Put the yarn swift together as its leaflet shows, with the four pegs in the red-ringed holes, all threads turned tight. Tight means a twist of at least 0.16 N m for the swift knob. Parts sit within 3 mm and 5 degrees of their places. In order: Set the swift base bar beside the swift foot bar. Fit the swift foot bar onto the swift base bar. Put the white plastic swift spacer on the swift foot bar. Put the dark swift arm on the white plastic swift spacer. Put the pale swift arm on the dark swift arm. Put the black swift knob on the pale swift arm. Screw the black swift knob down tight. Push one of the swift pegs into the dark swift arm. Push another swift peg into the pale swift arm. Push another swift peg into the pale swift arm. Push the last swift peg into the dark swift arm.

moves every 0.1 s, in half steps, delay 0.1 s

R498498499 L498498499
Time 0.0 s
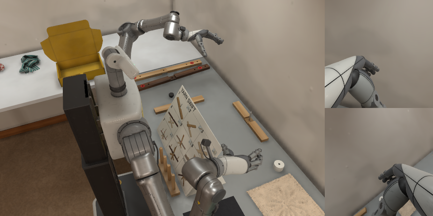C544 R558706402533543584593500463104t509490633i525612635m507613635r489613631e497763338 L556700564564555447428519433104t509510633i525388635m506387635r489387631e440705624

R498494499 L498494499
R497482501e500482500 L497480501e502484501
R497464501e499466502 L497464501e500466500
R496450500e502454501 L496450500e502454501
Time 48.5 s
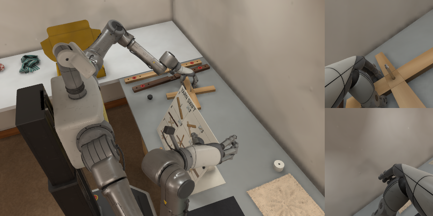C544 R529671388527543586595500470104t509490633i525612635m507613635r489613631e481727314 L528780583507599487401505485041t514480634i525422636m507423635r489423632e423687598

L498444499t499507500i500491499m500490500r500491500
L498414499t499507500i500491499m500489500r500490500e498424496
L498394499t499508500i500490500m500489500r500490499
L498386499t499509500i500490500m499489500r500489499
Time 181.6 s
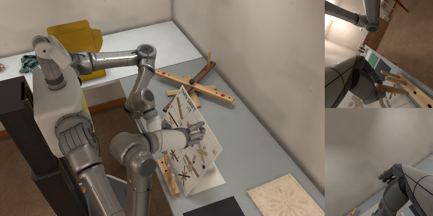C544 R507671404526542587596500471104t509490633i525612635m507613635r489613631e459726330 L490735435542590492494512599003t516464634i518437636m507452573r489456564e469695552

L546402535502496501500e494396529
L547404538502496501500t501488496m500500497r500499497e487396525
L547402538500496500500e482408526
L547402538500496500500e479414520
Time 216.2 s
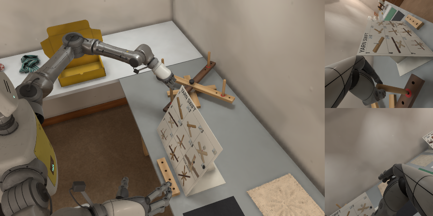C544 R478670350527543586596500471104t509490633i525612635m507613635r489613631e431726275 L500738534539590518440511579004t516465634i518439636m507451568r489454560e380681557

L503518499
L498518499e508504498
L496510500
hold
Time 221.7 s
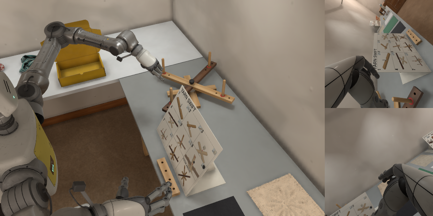C544 R478670350527543586596500471104t509490633i525612635m507613635r489613631e431726275 L483714528540590518440511579038t512487634i516412635m507453580r489457571e364667558

hold
hold
hold
hold
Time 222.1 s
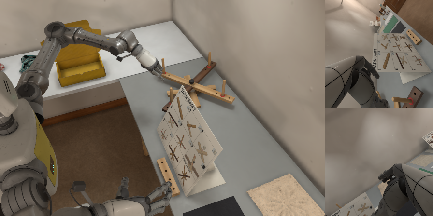C544 R478670350527543586596500471104t509490633i525612635m507613635r489613631e431726275 L483714528540590518440511579038t512487634i516412635m507453580r489457571e364667558

done
